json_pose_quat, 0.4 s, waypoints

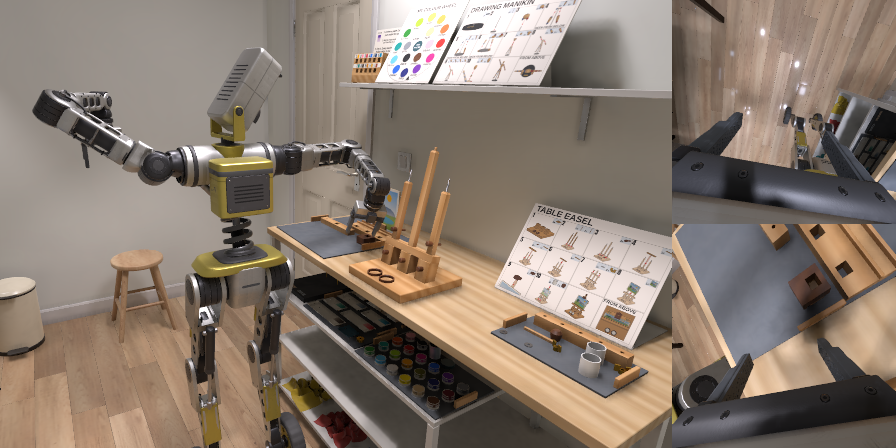R -72 -457 96, 44 1 -90, -33 -93 -18, 90. L 382 315 329, 0 0 -100, 0 -100 0, 110. Base. Camera -1375 502 612, 80 -52 -29, -54 -84 3
{"right": {"position": [-0.072, -0.457, 0.096], "rotation": [0.049, -0.956, 0.185, -0.221], "gripper": 0.090}, "left": {"position": [0.382, 0.315, 0.329], "rotation": [0.000, 1.000, 0.001, 0.000], "gripper": 0.110}, "base": [0.000, 0.000, 0.000]}

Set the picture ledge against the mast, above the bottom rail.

{"right": {"position": [-0.009, -0.605, 0.073], "rotation": [-0.006, -0.915, 0.021, -0.402]}}
